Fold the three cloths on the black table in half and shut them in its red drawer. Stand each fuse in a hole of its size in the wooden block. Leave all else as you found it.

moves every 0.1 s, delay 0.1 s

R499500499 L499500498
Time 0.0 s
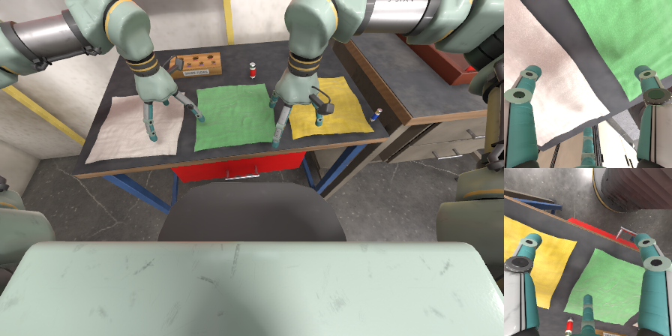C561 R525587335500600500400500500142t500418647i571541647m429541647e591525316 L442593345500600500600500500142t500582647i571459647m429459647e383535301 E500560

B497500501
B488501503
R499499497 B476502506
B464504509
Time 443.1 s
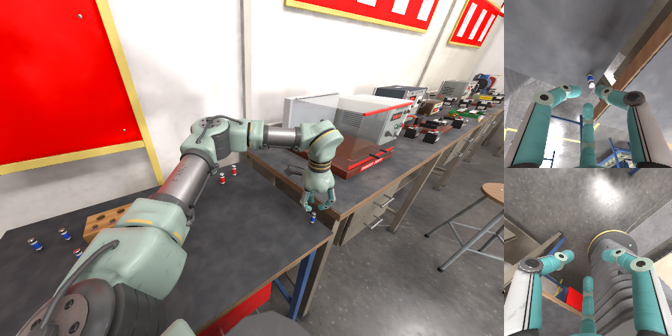C532 R604586265501600500433500426050t500467646i529516647m472517647e622511196 L553602358509599506496495600026t500521647i518490646m482490646e477540349 E540530

L504512501
L502506499
hold
hold
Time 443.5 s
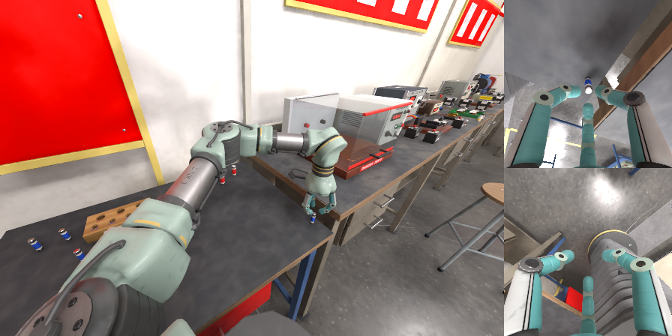C532 R604586265501600500433500426050t500467646i529516647m472517647e621511196 L554607360505600503497497600026t500521647i518490646m482490646e481543349 E540530

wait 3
L501499498
L501499497
hold
hold
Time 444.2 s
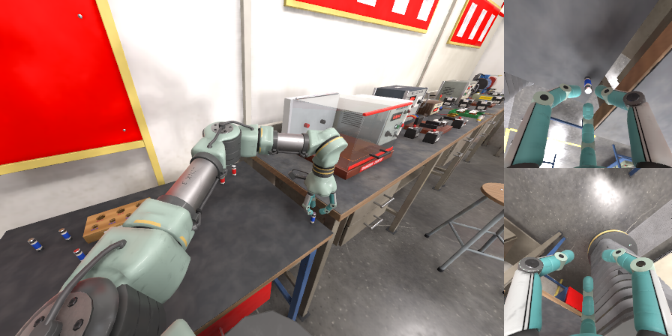C532 R604586265501600500433500426050t500467646i529516647m472517647e622511196 L555608360505600503497497600026t500521647i518490646m482490646e482543349 E540530

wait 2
L500500498
L500503498
L500505498500500501500
L500507498
L500507498
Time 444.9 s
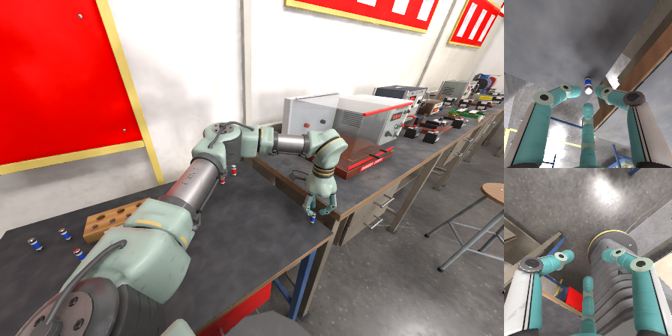C532 R604586265501600500433500426050t500467646i529516647m472517647e622511196 L555608359505600503496497600026t500521647i518490646m482490646e482543349 E540530

L500507498
L500507499
L500507499
L500507499
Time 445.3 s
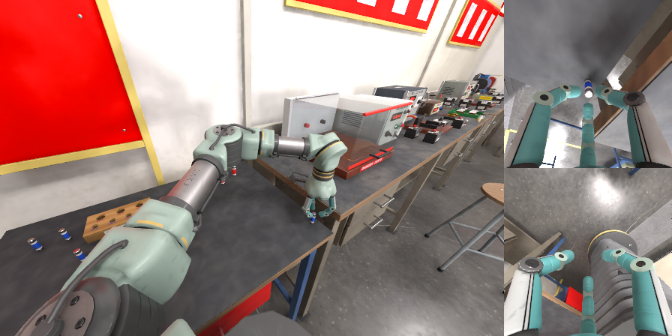C532 R604586265501600500433500426050t500467646i529516647m472517647e622511196 L555611360504600503497497600026t500521647i518490646m482490646e482545349 E540530

L500507498
L500508498
L500507498
hold
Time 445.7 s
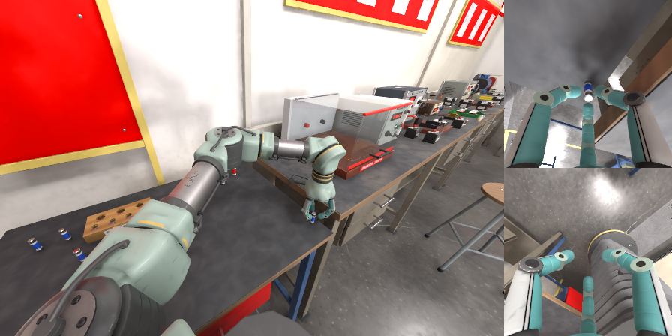C532 R604586265501600500433500426050t500467646i529516647m472517647e622511196 L555614360504600503497498600026t500521647i518490646m482490646e483546349 E540530

hold
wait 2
Lt500494499i496502500m504502500
hold
Lt500495500
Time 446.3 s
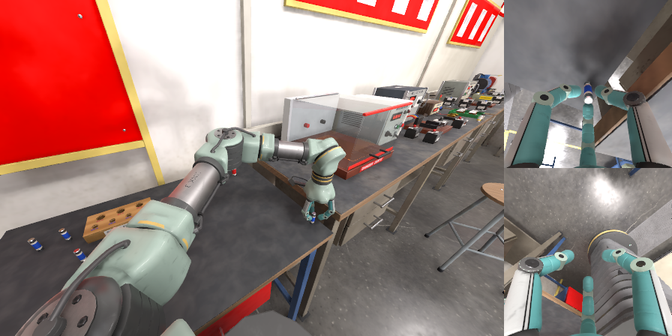C532 R604586265501600500433500426050t500467646i529516647m472517647e622511196 L555614360504600503497497600026t500521647i518490646m482490646e483547349 E540530

Lt500496500i496502500m504502500
Lt500496500i496502500m504502500
Lt500495500i496502500m504502500
Lt500495500i496502500m504502500
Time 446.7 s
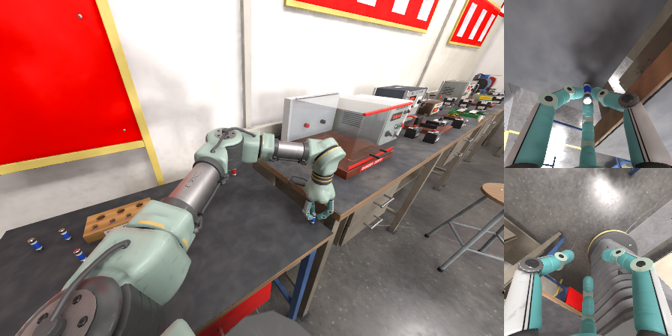C532 R604586265501600500433500426050t500467646i529516647m472517647e622511196 L555614360504600503497497600013t500513646i513493647m487492647e483547349 E540530

Lt500495497i492504496m508504496
Lt500488493i484510489m516510489
Lt500482488i476514482m524514482
Lt500483489i477513483m522513483
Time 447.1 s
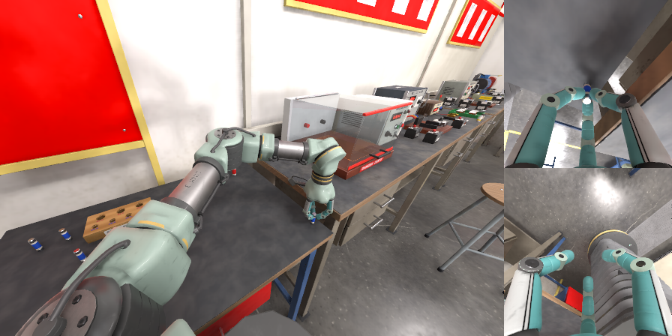C532 R604586265501600500433500426050t500467646i529516647m472517647e622511196 L555614360504600503496497600009t500511646i512494646m489493646e483547349 E540530

Li478512484m521512485
Lt500484490
hold
hold
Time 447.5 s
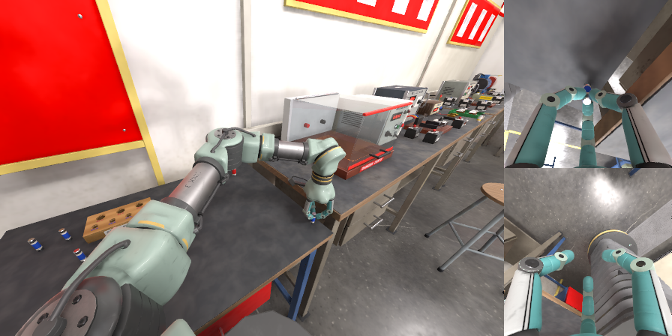C532 R604586265501600500433500426050t500467646i529516647m472517647e622511196 L555614360504600503497497600008t500511645i511494646m489494646e483547349 E540530

L499490497
L497481497
L489470497500501501500
L480464497
L464463498499501502500
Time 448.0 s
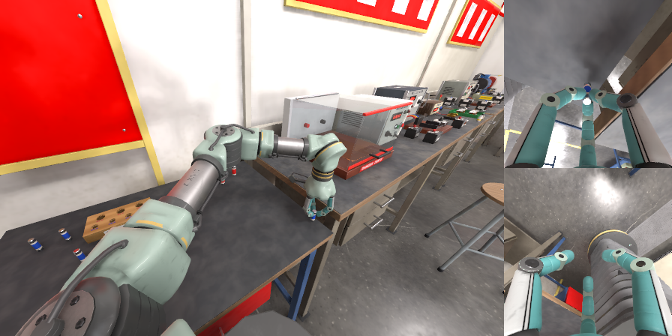C532 R604586265501600500433500426050t500467646i529516647m472517647e622511196 L554610359504600503497497600008t500511645i511494646m489494646e482544349 E540530

L451466499498500502500t500484491i477511484
L442474501498500502500
L439482502
L438488503
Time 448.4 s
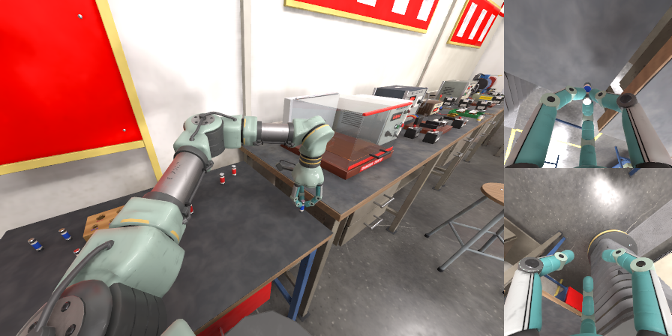C532 R604586265501600500433500426050t500467646i529516647m472517647e621511196 L541599360502600502497498600008t500511645i511494646m489494646e469537350 E540530

L438491504
L436493504
L434494505500500501500
L433494506
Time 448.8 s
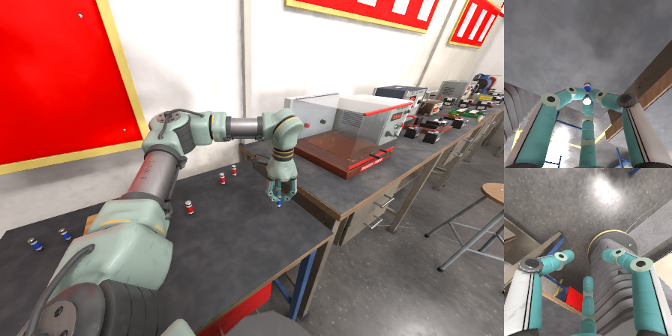C532 R604586265501600500433500426050t500467646i529516647m472517647e622511196 L521596362502600501497499600008t500511645i511494646m489494646e450537349 E540530

L432495506
L432495506499500501500
L431496506
L431497506
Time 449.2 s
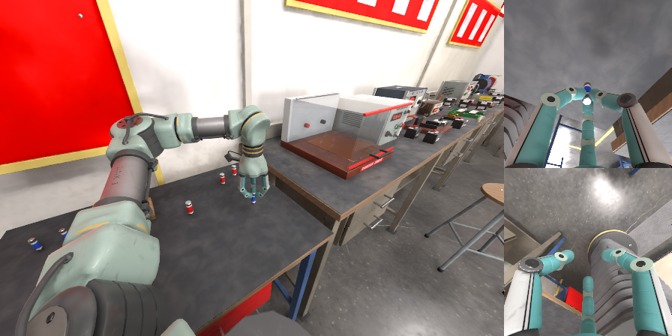C532 R605586265501600500433500426050t500467646i529516647m472517647e622512196 L499594365501600501497499600008t500511645i511494646m489494646e430539344 E540530

L430497506500500501500
L430497505
L431498505
L432498504500500501500
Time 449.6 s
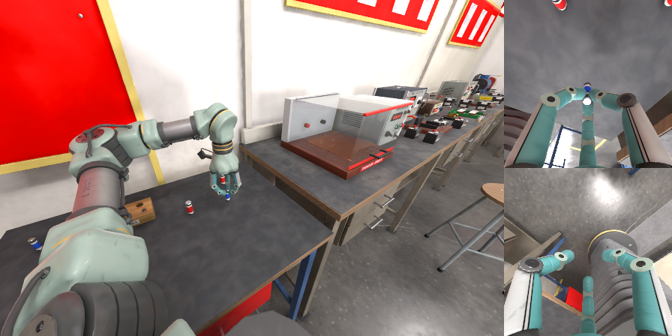C532 R605586265501600500433500426050t500467646i529516647m472517647e622512196 L477593367501600500497500600008t500511645i511494646m489494646e413544337 E540530

L432499503
L431499502
L430500501
L429500500
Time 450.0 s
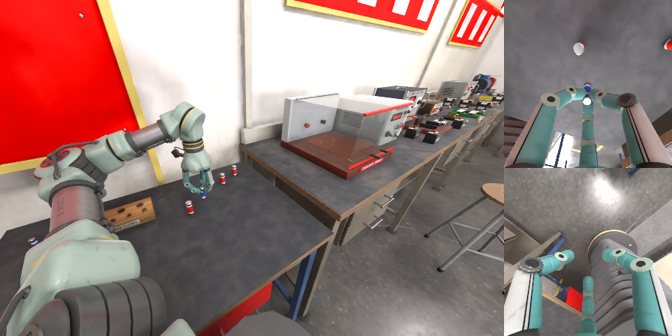C532 R605586265501600500433500426050t500467646i529516647m472517647e622512196 L455593369501600500497500600008t500511645i511494646m489494646e400554328 E540530

L429501499i476510484m521513485
L430502499
L430504499e481509477
L431505499e482500477
